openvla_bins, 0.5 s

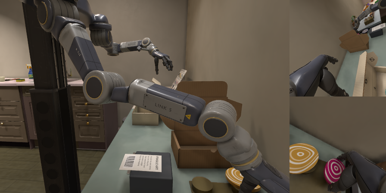R 262 254 347, 1 98 21, 95 6 -32, 84, tips 15 -1 125, 23 99 127, 6 97 125, -10 40 64, -21 39 57. L 116 -160 1001, 21 98 4, -59 9 81, 96, tips 15 12 123, 23 -105 125, 6 -106 126, -10 -40 66, -22 -39 60. Base. Camera 357, -1 -98 -21

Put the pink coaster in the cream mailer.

127 121 126 128 128 128 182 128 129 128 128 127 128 128 127 128 128 128 125 127 128 126 128 128 128 128 128 128 255 128 128 128 128 128 128 128 128 128 128 128 128 128 128 128 128 128 128
